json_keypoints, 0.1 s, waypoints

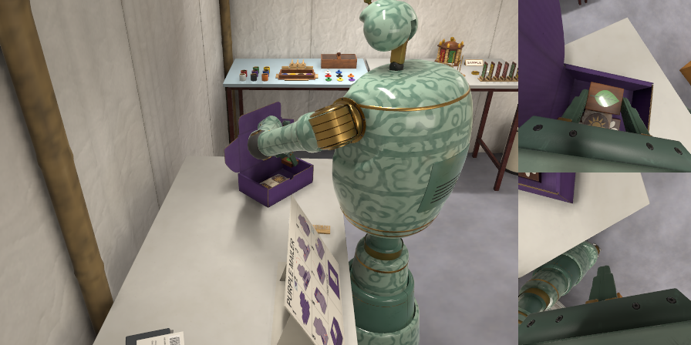R 336 -239 183, 0 1 -100, 50 -87 -1, 0. L 522 -48 94, 3 -50 -87, -100 -6 0, 57. Base. Camera -644 1022 982, 68 -53 -51, -63 -78 -3
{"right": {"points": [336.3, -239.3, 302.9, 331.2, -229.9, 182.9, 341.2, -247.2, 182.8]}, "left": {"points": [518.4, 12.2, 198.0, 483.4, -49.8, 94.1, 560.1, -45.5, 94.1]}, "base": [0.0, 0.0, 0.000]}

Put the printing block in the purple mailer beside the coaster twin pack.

{"right": {"points": [336.8, -238.3, 303.2, 331.3, -229.2, 183.2, 341.3, -246.5, 183.1]}, "left": {"points": [517.8, 13.8, 141.2, 488.9, -47.7, 36.9, 555.6, -43.2, 37.1]}, "base": [-0.4, 0.3, -0.001]}
